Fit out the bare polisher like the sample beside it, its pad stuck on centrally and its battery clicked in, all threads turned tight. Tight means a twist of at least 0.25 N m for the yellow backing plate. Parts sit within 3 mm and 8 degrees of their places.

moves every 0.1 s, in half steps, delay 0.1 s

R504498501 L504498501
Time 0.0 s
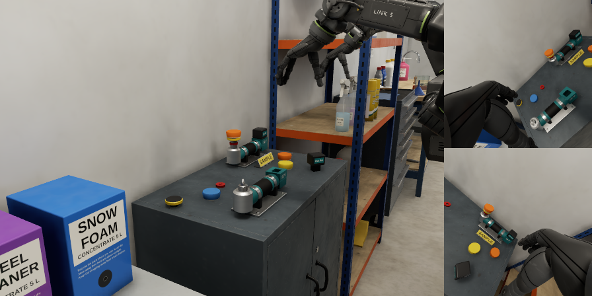C516 R600532593500600500419500559081t513490603i518589604m503590605r489590602l476588586e688483613 L549526493500600500581500441081t513510603i518411604m503410605r489410602l476412586e621505431

R504494501 L504494501
R504482501e498484500 L504482501e498484500
R502464500e498466500 L502464501e498466500
R502448500e498450499 L502446501e498450500
R504436499e500446498 L504434499e499444502
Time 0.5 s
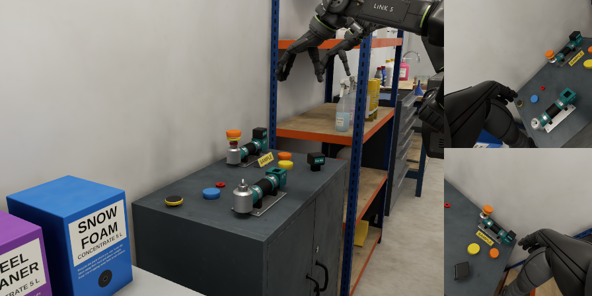C516 R600528593500600500419500559081t513490603i518589604m503590605r489590602l476588586e688480613 L549522493500600500581500441081t513510603i518411604m503410605r489410602l476412586e621502432

R504438501e500446500 L504438499e500444502
R504442501e500448500 L504442499e500446502
R504448501e498450500 L504448501e500448500
R502450501e500450500 L502448501e498450500
R502450501e498450500 L502450501e498450500
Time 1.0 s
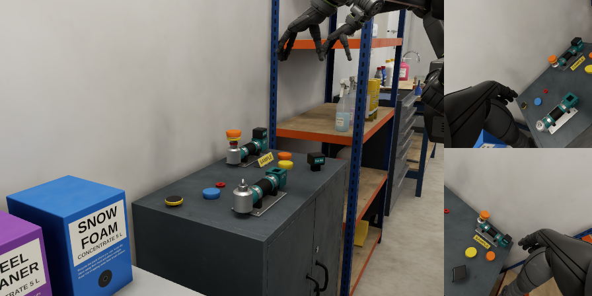C516 R600515592500600500419500559081t513490603i518589604m503590605r489590602l476588586e688469613 L549509493500600500581500441081t513510603i518411604m503410605r489410602l476412586e621490432

R504456501e498450500 L504454501e500452498
R504468499e498456500 L504468501e501462496
hold
hold
hold
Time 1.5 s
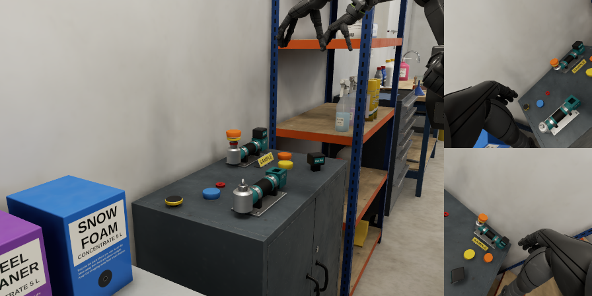C516 R600508592500600500419500559081t513490603i518589604m503590605r489590602l476588586e688459613 L549502493500600500581500441081t513510603i518411604m503410605r489410602l476412586e621481431

hold
hold
hold
R504498501 B500501500
B501505501
B502512502
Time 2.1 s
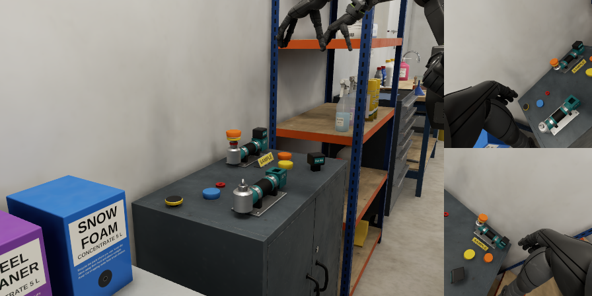C516 R600508592500600500419500559081t513490603i518589604m503590605r489590602l476588586e687459613 L549502493500600500581500441081t513510603i518411604m503410605r489410602l476412586e620481431

B503519503
B504526504
B506532505
B507538506
B507543506
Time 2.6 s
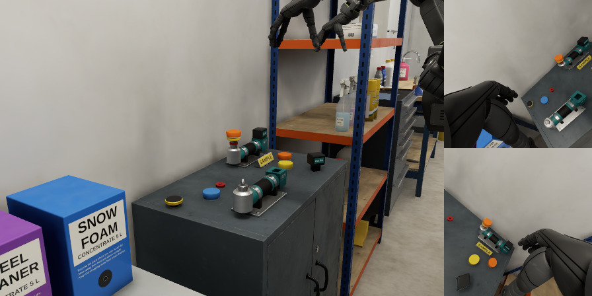C516 R592508584500600500418500558081t513490603i518589604m503590605r489590602l476588586e678459605 L542502484500600500582500442081t513510603i518411604m503410605r489410602l476412586e614481423

B508548507
L503498497 B509552508
B509556509
B509559509
B510561509
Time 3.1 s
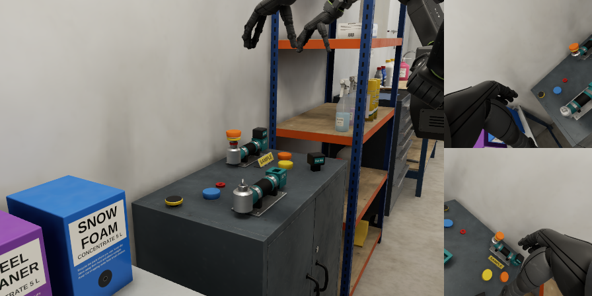C516 R571508563500600500417500556081t513490603i518589604m503590605r489590602l476588586e658459587 L525502462500600500583500444081t513510603i518411604m503410605r489410602l476412586e598481402

B510563509
B510564510
B510563510
B511562510
B510561509
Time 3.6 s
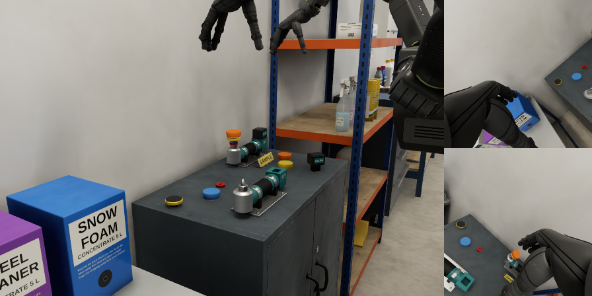C516 R546508534500600500415500553081t513490603i518589604m503590605r489590602l476588586e632459562 L503502432500600500585500447081t513510603i518411604m503410605r489410602l476412586e579481375

B510559509
B509556508
B509553508
B508549508
B507543507
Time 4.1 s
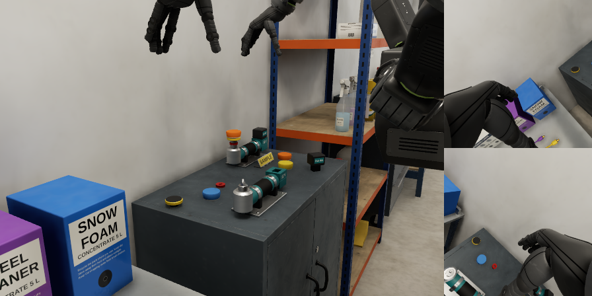C516 R524508508500600500413500550081t513490603i518589604m503590605r489590602l476588586e609459538 L484502404500600500587500450081t513510603i518411604m503410605r489410602l476412586e562481350

B506538506
B505532505
B504526504
B503519503
B503513502
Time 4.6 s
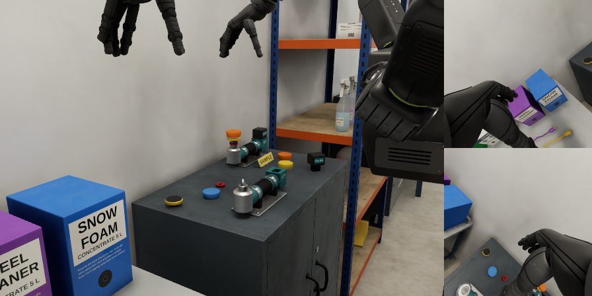C516 R510508491500600500412500548081t513490603i518589604m503590605r489590602l476588586e595459523 L473502386500600500588500452081t513510603i518411604m503410605r489410602l476412586e552481334

hold
hold
hold
hold
hold
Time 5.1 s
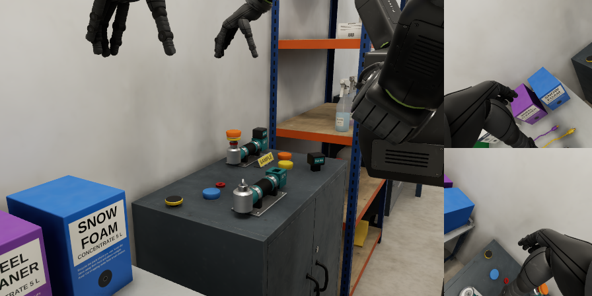C516 R508508488500600500412500548081t513490603i518589604m503590605r489590602l476588586e592459520 L471502383500600500588500452081t513510603i518411604m503410605r489410602l476412586e550481331

hold
hold
hold
hold
hold
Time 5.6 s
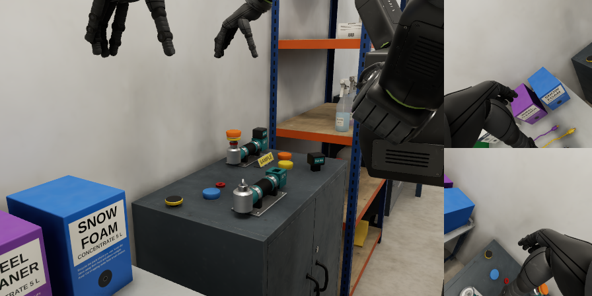C516 R508508488500600500412500548081t513490603i518589604m503590605r489590602l476588586e592459520 L471502383500600500588500452081t513510603i518411604m503410605r489410602l476412586e550481331

hold
hold
hold
E488500
E464500
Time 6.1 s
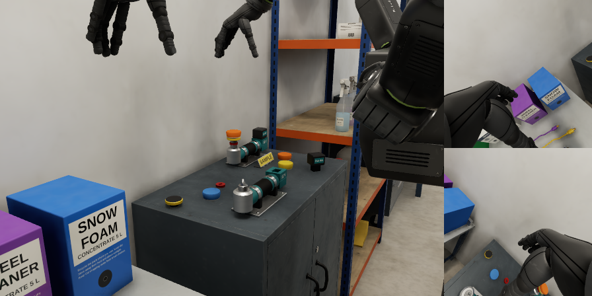C516 R508508488500600500412500548081t513490603i518589604m503590605r489590602l476588586e592459520 L471502383500600500588500452081t513510603i518411604m503410605r489410602l476412586e550481331

E431500
E398501
E371501
E355501
E351501
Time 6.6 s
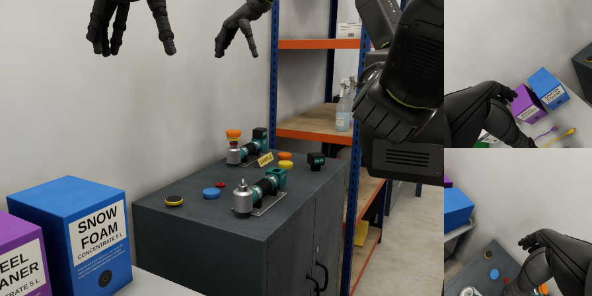C516 R508508488500600500412500548081t513490603i518589604m503590605r489590602l476588586e592459520 L471502383500600500588500452081t513510603i518411604m503410605r489410602l476412586e550481331

E360501
E381501
E412500
E448500
hold
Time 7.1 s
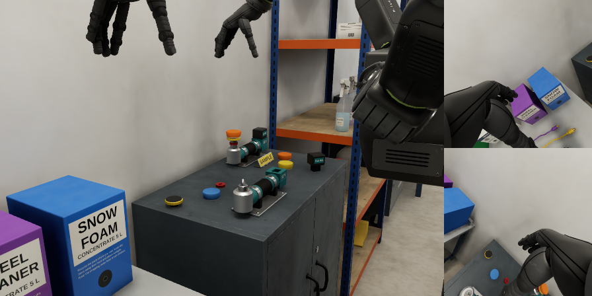C516 R508508488500600500412500548081t513490603i518589604m503590605r489590602l476588586e592459520 L471502383500600500588500452081t513510603i518411604m503410605r489410602l476412586e550481331

hold
hold
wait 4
Rr500498500
Ri501500500m501500500r500479500l501492504
Ri502500500r501454487l503466504
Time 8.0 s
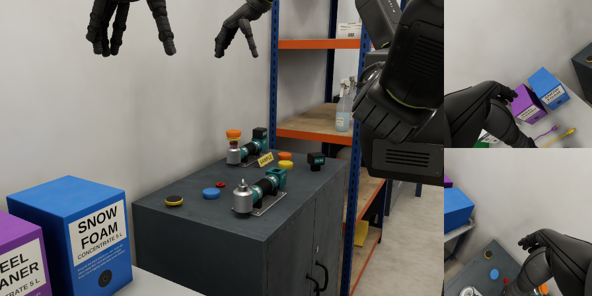C516 R508508488500600500412500548081t513490603i518589604m503590605r489589602l476588586e592459520 L471502383500600500588500452081t513510603i518411604m503410605r489410602l476412586e550481331

Rm502500500r502450465l506448486
Rr502468455l505457464
Rr501490469l503479463
Rr501499486l500497480
Rl500500494
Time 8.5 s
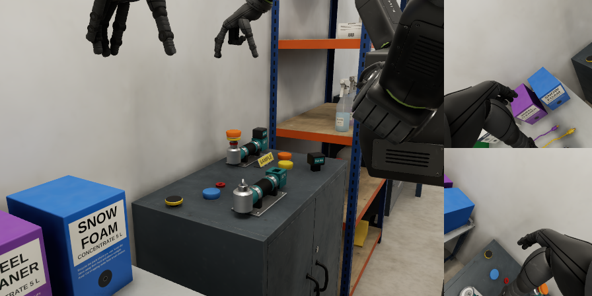C516 R508508488500600500412500548081t513490603i520589604m505590605r491534560l482532559e592459520 L471502383500600500588500452081t513510603i518411604m503410605r489410602l476412586e550481331

R503506505t500503501i500494501m500497500r500499498l500501496
R501532523t500509501i500488501m500491500r500500499
R496560545t500511501i500486501m500488500
R492586565t500512500i500488500m500488500e488536553
R489598574t500511500i500490500m500488500e483548562
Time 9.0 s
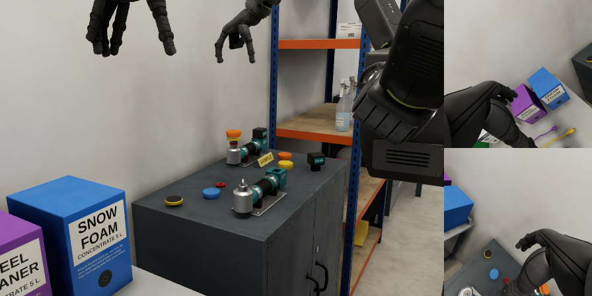C516 R508512491500600500412500548069t513497605i520577606m505581605r492534556l482533550e592460523 L471502383500600500588500452081t513510603i518411604m503410605r489410602l476412586e550481331

R490604577t500511500i500496500m500489500
R490604577t500507500i500496500m500495500
R492602573t500502500i500499500m500499500
R492602573t500512499i500493499m500495499r500500498l500500499e482566557
R492604573t500501500i500499500m500498500r499500500l501500500e483584568
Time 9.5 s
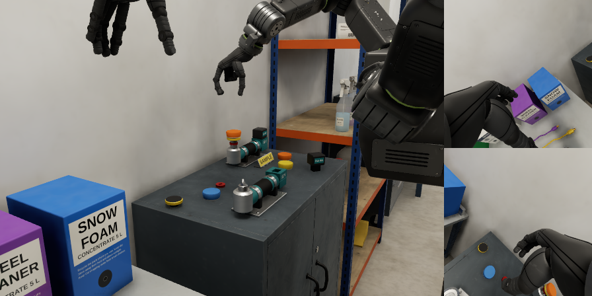C516 R505535507500600500412500548045t513510605i520568606m505569605r492534556l482533550e588471535 L471502383500600500588500452081t513510603i518411604m503410605r489410602l476412586e550481331

R490606577t500510499i500495500m500494499r500500499l501500499e485596569
R490606577t500496500i500502500m500501500r500500501l500499500e490600564
R490604577t500496500i500502500e494594553
R491602575l500500501e498596547
R491602575
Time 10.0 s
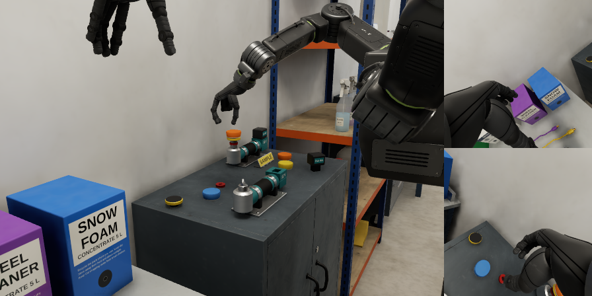C516 R502558524501600500412501548039t513514604i520566605m505566605r492534555l482532550e586491549 L471502383500600500588500452081t513510603i518411604m503410605r489410602l476412586e550481331

R489604574
R489604574e498582525
R490606572
R490608570
R491610562
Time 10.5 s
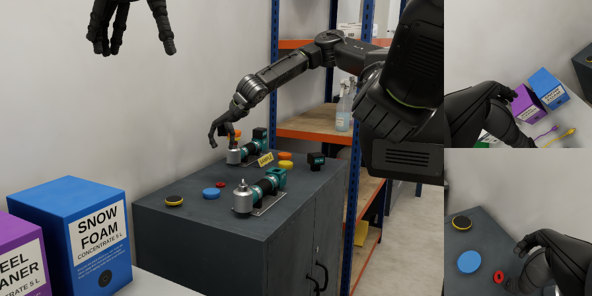C516 R499581540501600500412501548042t513512604i520567605m505567605r492534556l482533550e585509556 L471502383500600500588500452081t513510603i518411604m503410605r489410602l476412586e550481331

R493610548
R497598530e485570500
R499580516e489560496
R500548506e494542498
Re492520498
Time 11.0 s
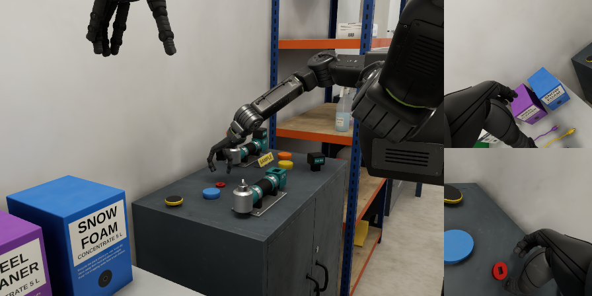C516 R498604550501600500412501548042t513512604i520567605m505567605r492534556l482533550e583524556 L471502383500600500588500452081t513510603i518411604m503410605r489410602l476412586e550481331

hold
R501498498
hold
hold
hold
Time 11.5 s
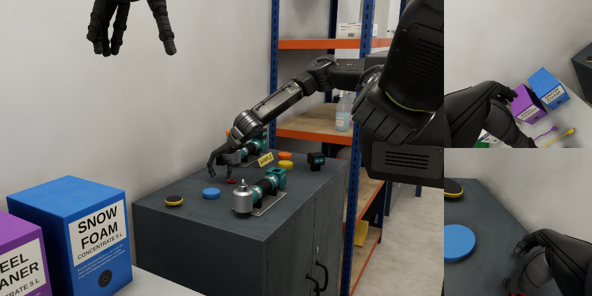C516 R498607550500600500412500548042t513512604i520567605m505567605r492534556l482533550e582526556 L471502383500600500588500452081t513510603i518411604m503410605r489410602l476412586e550482331

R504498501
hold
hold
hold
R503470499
